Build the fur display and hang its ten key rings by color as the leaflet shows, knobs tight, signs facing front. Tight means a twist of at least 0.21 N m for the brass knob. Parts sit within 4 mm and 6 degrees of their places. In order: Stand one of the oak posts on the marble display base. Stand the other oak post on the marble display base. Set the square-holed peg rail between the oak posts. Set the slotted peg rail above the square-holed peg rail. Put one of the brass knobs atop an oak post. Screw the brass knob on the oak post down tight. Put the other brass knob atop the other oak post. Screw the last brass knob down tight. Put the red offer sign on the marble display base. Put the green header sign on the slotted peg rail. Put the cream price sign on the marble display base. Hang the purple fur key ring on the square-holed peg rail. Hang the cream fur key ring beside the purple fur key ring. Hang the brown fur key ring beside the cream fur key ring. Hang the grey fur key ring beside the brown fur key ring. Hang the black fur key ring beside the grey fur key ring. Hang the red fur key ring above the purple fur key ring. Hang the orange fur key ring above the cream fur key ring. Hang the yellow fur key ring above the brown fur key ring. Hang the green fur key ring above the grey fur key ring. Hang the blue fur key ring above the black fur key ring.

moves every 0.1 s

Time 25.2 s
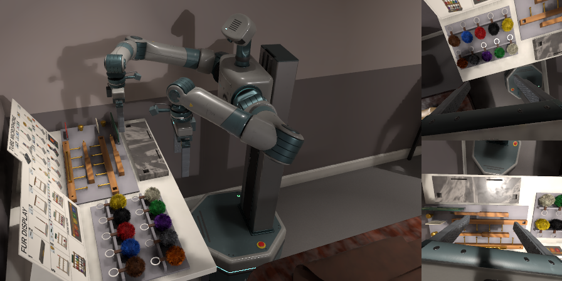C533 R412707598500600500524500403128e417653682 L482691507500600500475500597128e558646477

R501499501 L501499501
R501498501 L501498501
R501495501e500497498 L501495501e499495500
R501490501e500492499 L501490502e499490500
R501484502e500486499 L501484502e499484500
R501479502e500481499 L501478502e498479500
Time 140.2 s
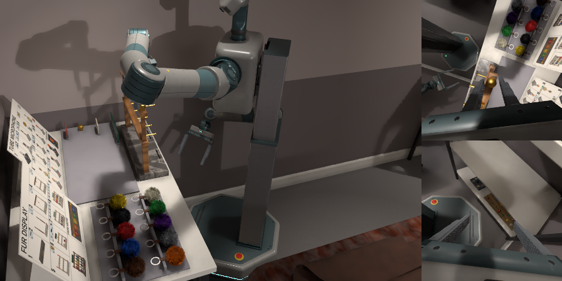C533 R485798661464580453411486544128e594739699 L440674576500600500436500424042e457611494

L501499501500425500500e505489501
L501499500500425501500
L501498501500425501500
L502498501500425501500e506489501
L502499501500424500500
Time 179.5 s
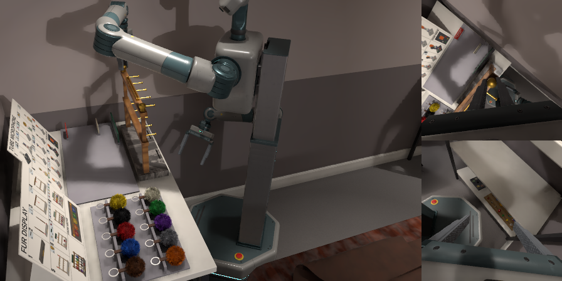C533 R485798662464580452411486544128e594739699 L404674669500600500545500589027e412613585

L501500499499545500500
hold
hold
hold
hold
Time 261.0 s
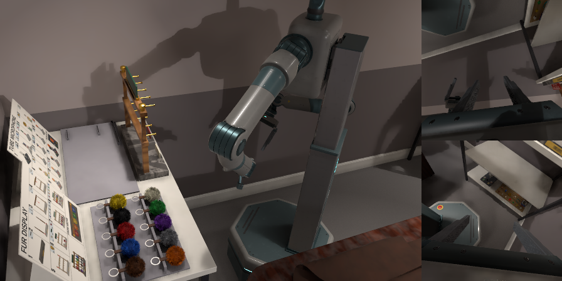C533 R566773668454580462423486563128e680714679 L533756602486554583402503481069e520658496

L465472445489485484500
L462471438488481481500
L461472436487478480500
L462474437487476481500
L463478441488476482500
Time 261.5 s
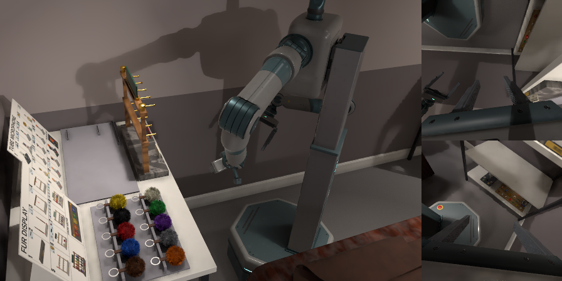C533 R566773667454580462423486563128e680714679 L518746578481571568414522454069e526631485

L466482445489476484500
L467485448489476485500
L467487449489476486500
L468488450489476487500
L467489450489475488500
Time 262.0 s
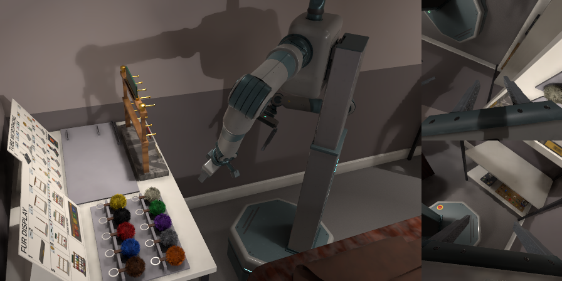C533 R566773667454580462423486563128e680714679 L505740557477584550440528426069e531612482

L465490447488472488500
L461490442487470489500
L458490436487467489500
L454490432486464490500
L453489429486463492500
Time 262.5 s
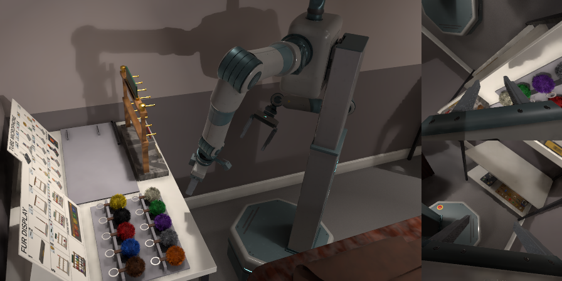C533 R566773668454580462423486563128e680714679 L489737532475594524481520404069e523596489

L452488428486464494500
L452489428487466496500
L454493430488468498500
L460502438490473499500
L467511450491479500500
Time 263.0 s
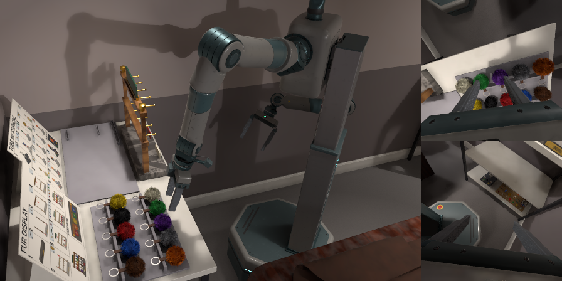C533 R566773668454580462423486563128e680714679 L471735505476597498525505403069e510587501

L478517465494485501500
L488519479495490501500
L496514490497494501500
hold
L501502499
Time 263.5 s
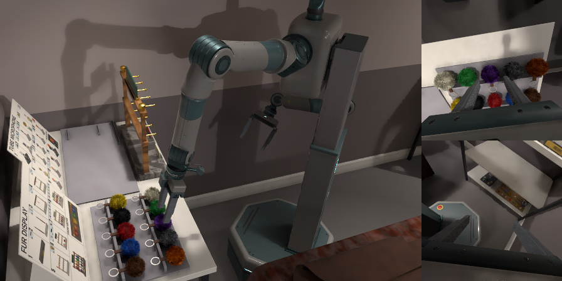C533 R566773668454580462423486563128e680714679 L467741497476597491536500407069e504593504

hold
hold
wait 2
L498503501
L496508502500501500500
L496517501
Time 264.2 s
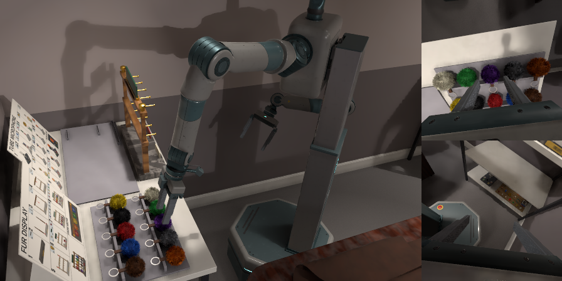C533 R566773668454580462423486563128e680714679 L466743497476597490536500407069e503595505

L498524501
L500528500
L501528500e504530489
L501523500500500501500e505525490
L502517501
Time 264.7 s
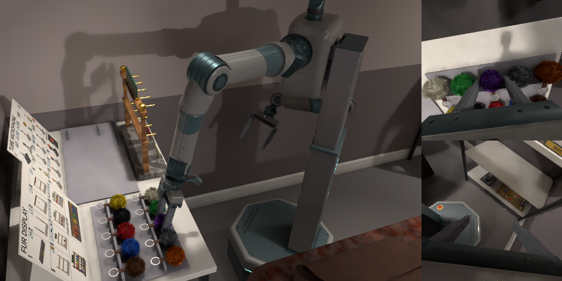C533 R566773668454580462423486563128e680714679 L465754497476597491536500407069e503605502

L501510500
hold
hold
hold
hold
L502498501500500500460
